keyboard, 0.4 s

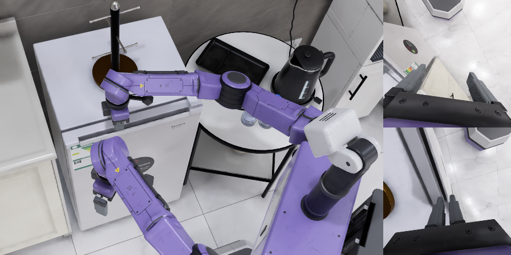R -58 1410 828, 1 100 0, 27 0 -96, 14. L -54 1251 527, 0 100 0, -39 0 -92, 94. Camera 2305, 10 86 50, 99 -12 0

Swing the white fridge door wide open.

R> a9 f11 s5 q4
